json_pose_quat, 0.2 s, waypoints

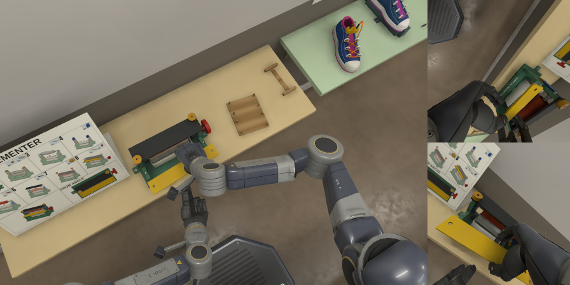R 521 -10 971, 0 0 -100, 100 5 0, 39, tips 15 18 124, 24 72 126, 6 73 126, -10 43 56, -22 42 51. L 455 34 970, 94 -33 -2, 3 3 100, 24, tips 15 -27 125, 23 -66 125, 6 -66 125, -10 -40 66, -21 -39 60. Base. Camera 286 56 1908, 26 -18 -95, -49 -87 2
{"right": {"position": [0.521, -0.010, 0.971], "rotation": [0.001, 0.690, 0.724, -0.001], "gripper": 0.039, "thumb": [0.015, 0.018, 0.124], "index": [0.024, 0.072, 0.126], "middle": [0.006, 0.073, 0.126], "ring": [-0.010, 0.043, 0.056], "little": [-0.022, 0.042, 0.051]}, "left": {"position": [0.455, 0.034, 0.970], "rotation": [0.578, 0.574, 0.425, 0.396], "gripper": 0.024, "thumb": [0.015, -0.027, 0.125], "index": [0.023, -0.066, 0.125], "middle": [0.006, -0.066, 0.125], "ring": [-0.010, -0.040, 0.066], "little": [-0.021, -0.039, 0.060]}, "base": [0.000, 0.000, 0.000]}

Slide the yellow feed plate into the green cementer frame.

{"right": {"position": [0.521, -0.004, 0.972], "rotation": [0.004, 0.702, 0.712, 0.002], "gripper": 0.024, "thumb": [0.016, 0.041, 0.118], "index": [0.023, 0.061, 0.123], "middle": [0.006, 0.061, 0.122], "ring": [-0.011, 0.043, 0.056]}, "left": {"position": [0.457, 0.027, 0.967], "rotation": [0.584, 0.582, 0.400, 0.401], "thumb": [0.015, -0.027, 0.124]}}
